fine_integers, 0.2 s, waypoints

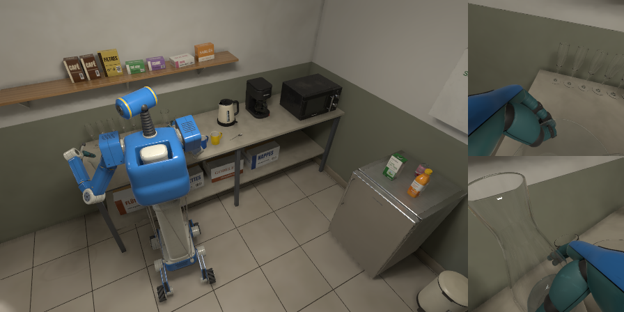R 757 -141 96, 61 66 -44, 73 -68 0, 96, tips 16 -18 120, 21 112 121, 4 112 122. L 449 429 169, 29 -66 -69, -78 -58 22, 0, tips 14 -39 124, 20 -50 125, 4 -53 125. Base. Camera -1248 -25 1433, 70 -26 -66, -34 -94 1
75717,-14072,9599,-21656,-9418,-13449,9600,1557,-1817,11971,2113,11165,12095,368,11228,12168,44854,42903,16910,22692,-10150,7865,0,1398,-3924,12392,2005,-5042,12496,362,-5253,12549,0,0,0

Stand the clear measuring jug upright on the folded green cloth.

75671,-14078,9229,-21633,-9433,-13500,9600,1559,-1830,11965,2111,10912,12247,368,11030,12315,44827,42871,16953,22674,-10153,7900,0,1904,-6913,10878,1942,-3147,11549,508,-4135,11948,30,-73,1
